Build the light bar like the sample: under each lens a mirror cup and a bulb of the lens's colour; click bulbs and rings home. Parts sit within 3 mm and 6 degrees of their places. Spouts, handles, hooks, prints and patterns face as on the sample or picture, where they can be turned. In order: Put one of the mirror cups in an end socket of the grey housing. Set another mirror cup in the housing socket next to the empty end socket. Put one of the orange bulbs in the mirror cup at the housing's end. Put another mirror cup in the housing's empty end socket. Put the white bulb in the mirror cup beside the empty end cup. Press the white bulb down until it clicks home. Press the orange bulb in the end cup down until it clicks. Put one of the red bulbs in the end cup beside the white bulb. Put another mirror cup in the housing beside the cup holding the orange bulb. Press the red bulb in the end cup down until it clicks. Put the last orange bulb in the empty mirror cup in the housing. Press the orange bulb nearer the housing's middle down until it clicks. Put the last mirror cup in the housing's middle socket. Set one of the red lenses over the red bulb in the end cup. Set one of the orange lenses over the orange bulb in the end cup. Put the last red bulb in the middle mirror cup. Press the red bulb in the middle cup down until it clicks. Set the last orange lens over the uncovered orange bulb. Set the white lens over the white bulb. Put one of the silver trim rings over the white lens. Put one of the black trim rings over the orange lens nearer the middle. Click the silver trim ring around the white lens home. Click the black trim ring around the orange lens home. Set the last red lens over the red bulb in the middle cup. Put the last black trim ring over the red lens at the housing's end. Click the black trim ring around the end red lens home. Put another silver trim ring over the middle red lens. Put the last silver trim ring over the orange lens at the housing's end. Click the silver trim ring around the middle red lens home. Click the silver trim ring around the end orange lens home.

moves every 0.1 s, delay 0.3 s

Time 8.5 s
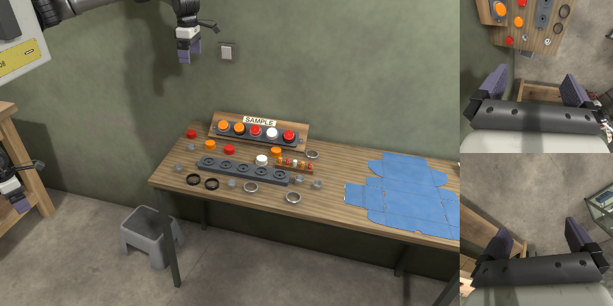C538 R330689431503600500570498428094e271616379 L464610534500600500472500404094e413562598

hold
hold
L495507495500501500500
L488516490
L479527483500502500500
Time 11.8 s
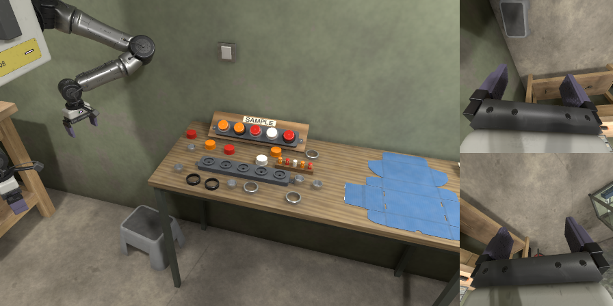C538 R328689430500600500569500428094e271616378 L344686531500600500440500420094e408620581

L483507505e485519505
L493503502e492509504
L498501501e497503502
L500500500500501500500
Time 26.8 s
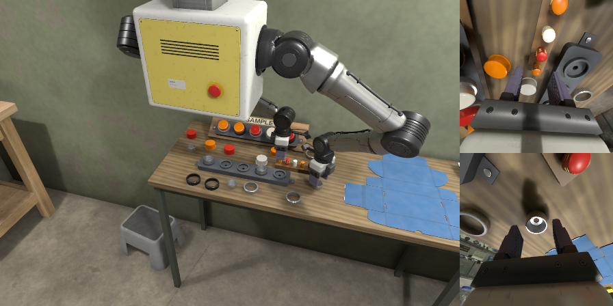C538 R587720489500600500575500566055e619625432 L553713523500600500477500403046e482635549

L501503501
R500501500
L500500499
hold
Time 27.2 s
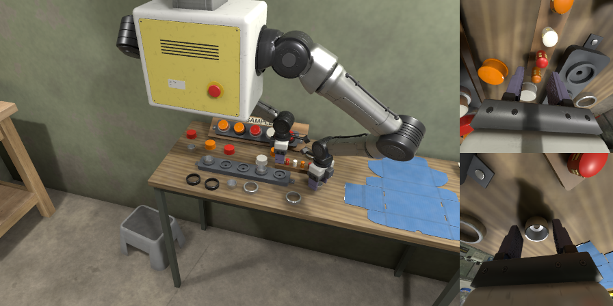C538 R587725489500600500575500566055e617629432 L553718523500600500476500403038e483637546

hold
hold
R500500500500500500479 L500500500500500500481
hold
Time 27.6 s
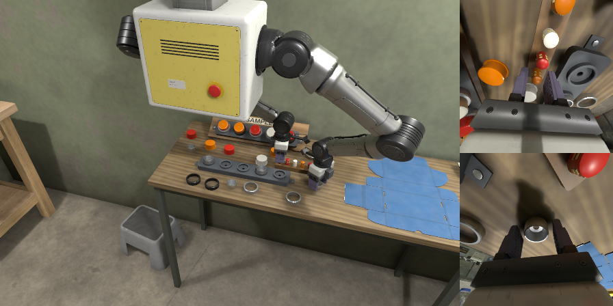C538 R587726489500600500575500566055e617629432 L553719523500600500476500403030e483637545

hold
hold
hold
hold
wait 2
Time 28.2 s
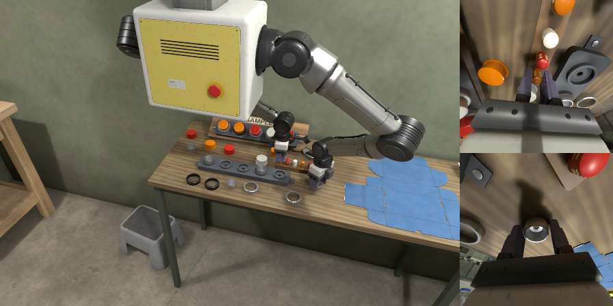C538 R587726489500600500575500566043e617629432 L553719523500600500476500403016e483637545

R500496500500500500492 L500495500500500500495
R500490500 L500486500
R495484502500498500500 L498480501
R485482505500497500500 L493480501
R472485510500495500500 L480485501
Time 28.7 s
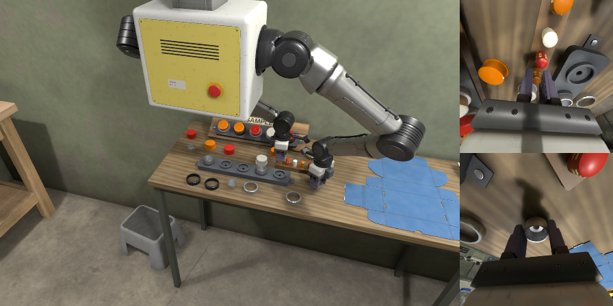C538 R587725489500600500575500566039e617629432 L553717523500600500476500403016e483637546

R461490514500494500500 L464491501e475496526
R455493516500493500500 L451496502e466497529
R454494516500492500500 L445497503
R456494516500493500500 L443498502
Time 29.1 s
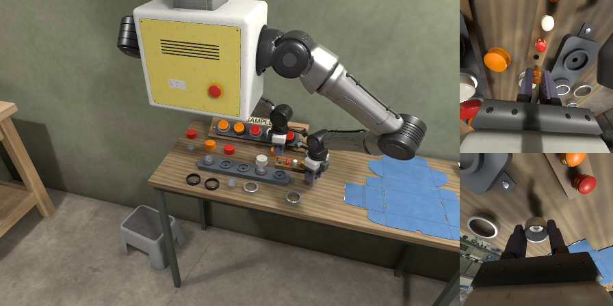C538 R580718492500600500571500570039e618628433 L548710523501600500476500403016e479634552

R459495515500493500500 L442498502500500501500
R465496512500494500500 L443498501
R473497509500496500500 L443498502e457496517
R483498506500498500500 L444498502e456494515
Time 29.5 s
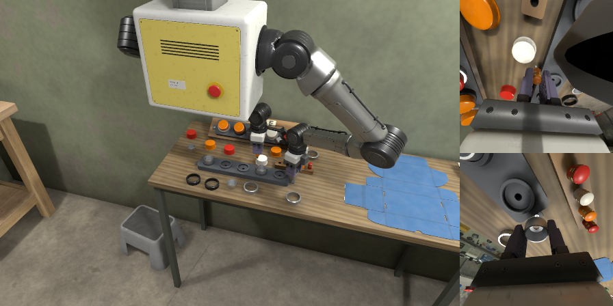C538 R561715498500600500564500577039e611639438 L526709523501600500476500403016e463634563

R491499504 L443498502e454494513
R497500501500499500500 L444498502e453494510
L446498501e454494507
L452498501e458493505
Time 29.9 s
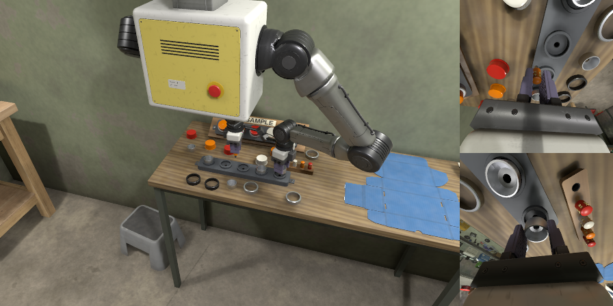C538 R551714501500600500559500580039e604647442 L502708524500600500476500403016e444632570

R500500500 L462499501e466494502
L475499501e477495501
L487500500
hold
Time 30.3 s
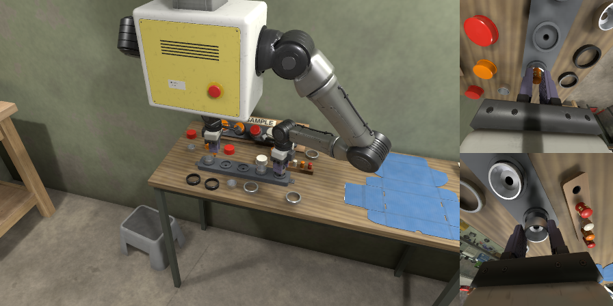C538 R551714501500600500559500581039e604648443 L481707524500600500477500403016e425630573

L499500500
hold
hold
R500505500
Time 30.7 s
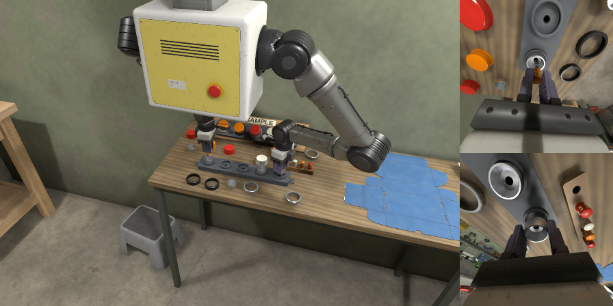C538 R551714501500600500559500581039e604648443 L476707524500600500477500403016e419628573

R500510501
R500512500
R500510500
R500508500
R500507500
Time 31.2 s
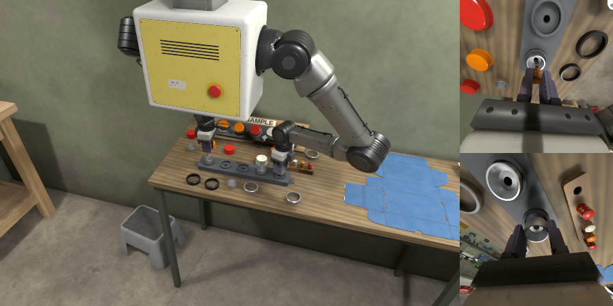C538 R551716502500600500559500581039e603648443 L476707524500600500477500403016e419628573

R500504500
hold
hold
R500501500500500500510
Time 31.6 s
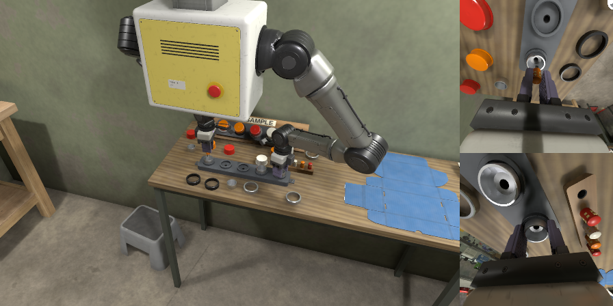C538 R551720502500600500559500581039e602649443 L476707524500600500477500403016e419628573

R500501500500500500507
hold
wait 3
R500495500
R500485500
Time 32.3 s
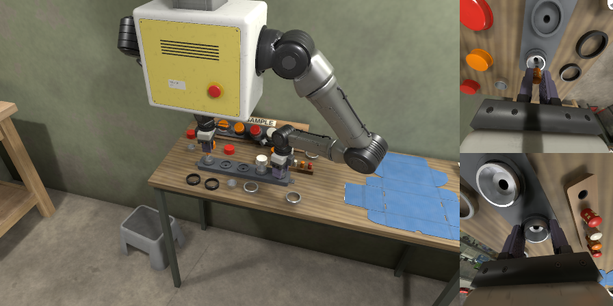C538 R551720502500600500559500581046e602649443 L476707524500600500477500403016e419628573

R505479505500498500500
R515479513500494500500
R526486522500490500500
R534496530500488500500
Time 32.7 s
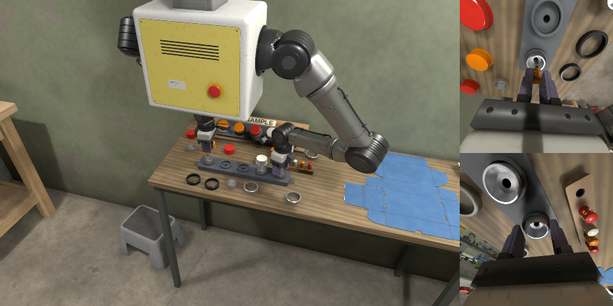C538 R551717502500600500559500581046e603649443 L476707524500600500476500403016e419628573

R535503530500489500500
R528504525500491500500
R519503516500494500500
R510501509500497500500
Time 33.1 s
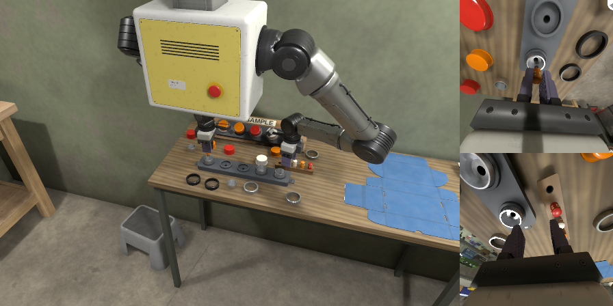C538 R562712511500600500547500588046e609644448 L476707524500600500477500403016e419628573

hold
R501500501
hold
hold
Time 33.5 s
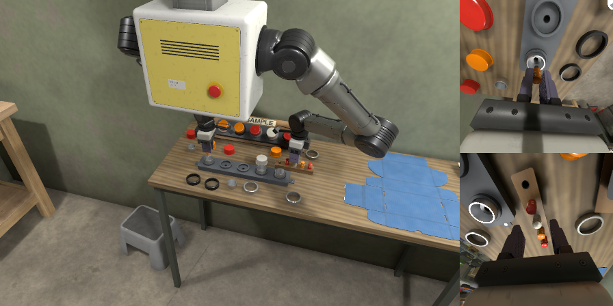C538 R568713518500600500540500592046e611642453 L476707524500600500477500403016e419628573

hold
R500509500500500500483
R500516500
R499515499
R499508500
hold
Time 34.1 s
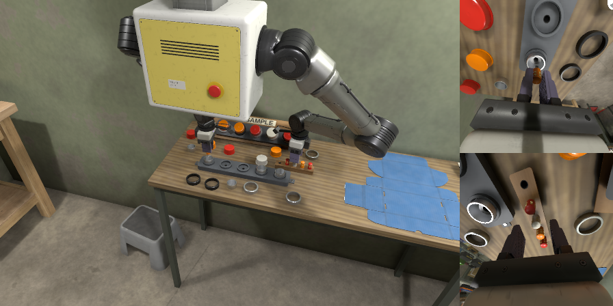C538 R569714518500600500540500592046e611642453 L476707524500600500477500403016e419628573

R500501501
hold
hold
hold
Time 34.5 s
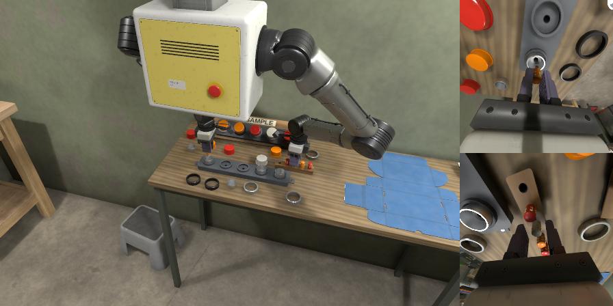C538 R568719518500600500540500592029e609644453 L476707524500600500476500403016e419628573

hold
R500500500500500500482
hold
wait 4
R500495500
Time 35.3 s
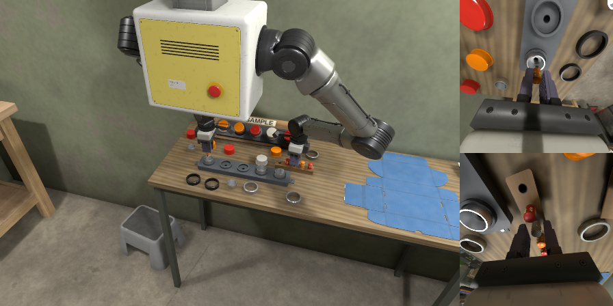C538 R568719518500600500540500592022e609644453 L476707524500600500477500403015e419628573

R500485500500500500494
R501475500
R500469499
R491473497
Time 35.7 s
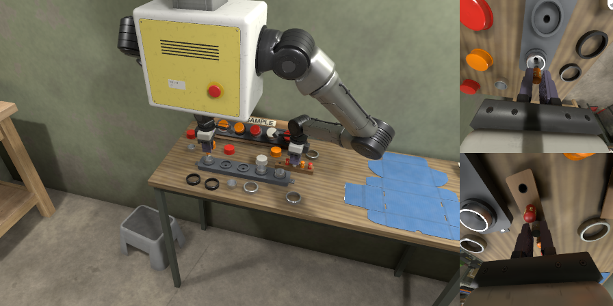C538 R568719518500600500540500592016e609644453 L476707524500600500477500403015e419628573

R476483493
R460494490
R450500487
R446503486
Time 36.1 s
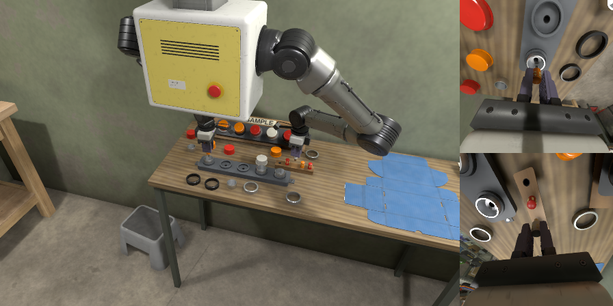C538 R567707517500600500540500592016e613640453 L476707524500600500477500403015e419628573

R447503485
R453503487
R463502490
R476501493
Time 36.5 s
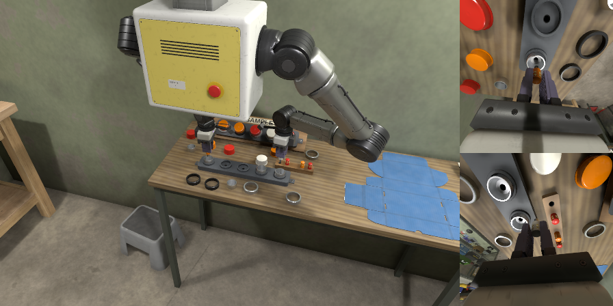C538 R549706512500600500540500592016e605648454 L476707524500600500477500403015e419628573

R487500496
R495500499
hold
hold
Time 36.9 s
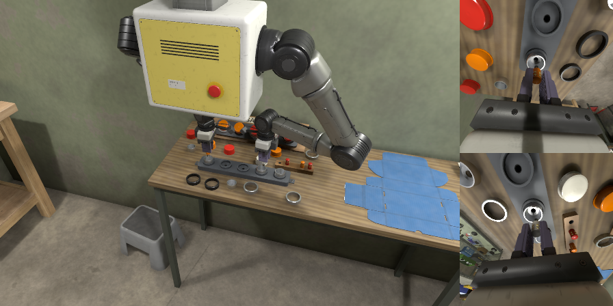C538 R534707508500600500540500592016e595656454 L476707524500600500477500403015e419628573

R501510500 L500510501
R501519501 L500519501
R500522500 L500522500
R499518500 L500518500
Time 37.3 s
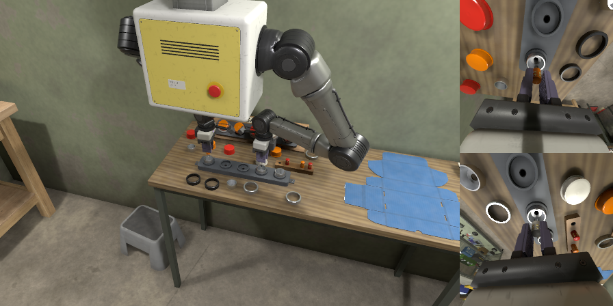C538 R532707507500600500540500592016e594656454 L476707524500600500476500403015e419628573

R500515500 L500515500
R500511500 L500511500
R500507500 L500507500
hold
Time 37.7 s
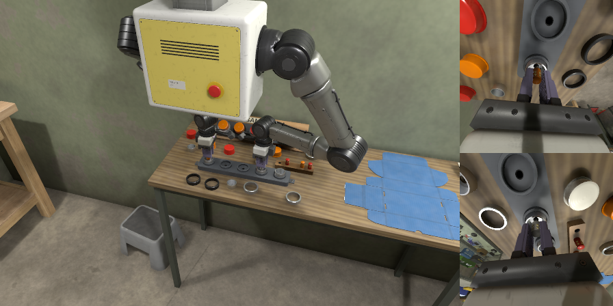C538 R532715507500600500540500592016e593657454 L476714524500600500477500403015e419632571

hold
R500502500500500500510 L500501500500500500510
R500502500500500500507 L500501500500500500507
hold
hold
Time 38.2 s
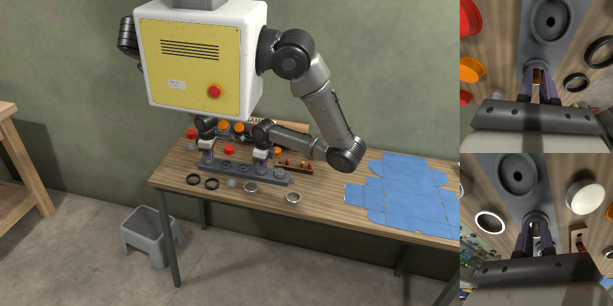C538 R532717507500600500540500592016e592658454 L476717524500600500476500403016e419633570

hold
hold
R500499500 L500499500
R500494500 L500493500
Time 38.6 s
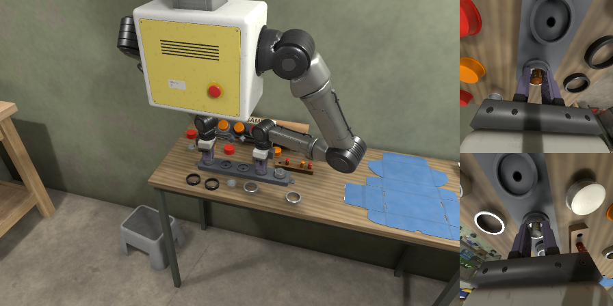C538 R532718507500600500540500592025e592658454 L476718524500600500476500403023e419633569

R501489501 L500489499
R504490507 L498491493e501498502
R506496512 L496497487e502503498
R505505510 L497505489
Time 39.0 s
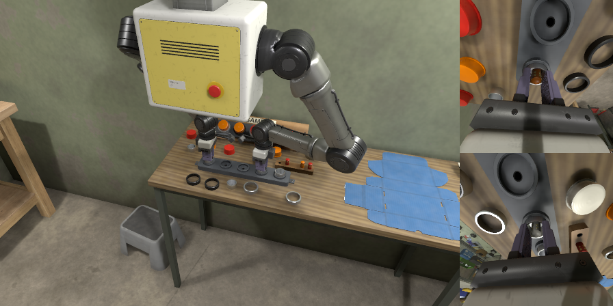C538 R532717507500600500540500592023e592658454 L476717524500600500476500403023e419633570

R501511504 L499511495
R500513501 L500513499
R500516499 L499515499
R500516500 L499515499
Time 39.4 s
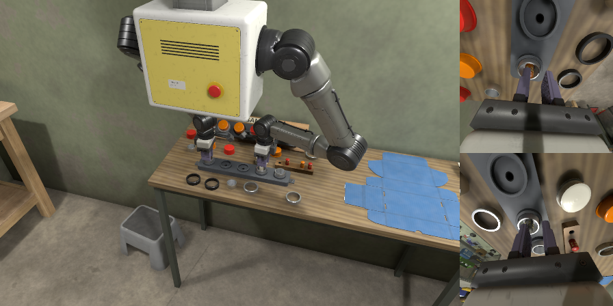C538 R534715511500600500540500592023e593657456 L475715520500600500476500403023e420634569

R500515500502500499500
R499500499500500500500 L499500499500500500500
hold
hold
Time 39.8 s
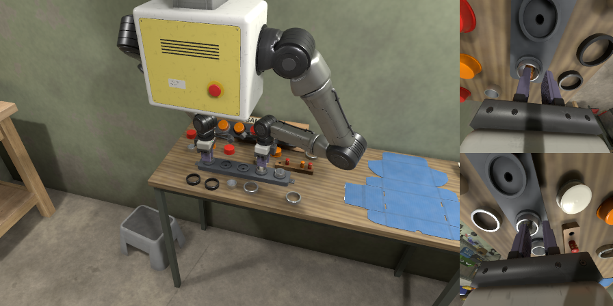C538 R534715511499600498540502592023e593657456 L475715520500600502477502403023e420634569

hold
hold
R501494501502500499507 L501492500498500500532
R503489501503500499500 L503485497497500500500
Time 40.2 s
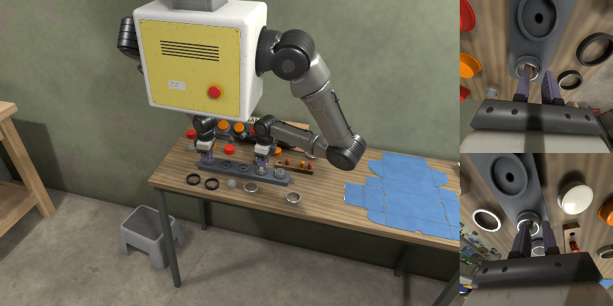C538 R533715511499600497540503592023e593658457 L475715520500600502477502403023e420635569

R512488505 L512487487
R524492507 L523497474e529513491
R536498510 L533507462
R543502513 L537513458
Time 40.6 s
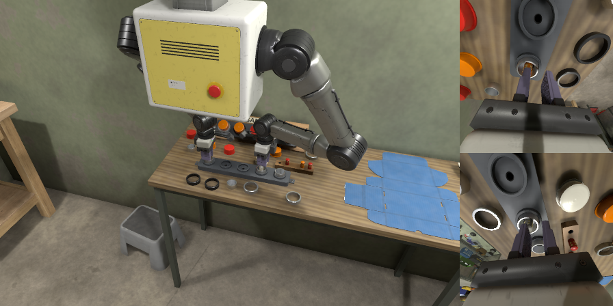C538 R534713511500600500540500592023e594657456 L475712520500600500477500403023e419633570

R542505514 L536516458
R538504512 L534515460
R530504510 L529513466e534518473
R522502507 L522510474
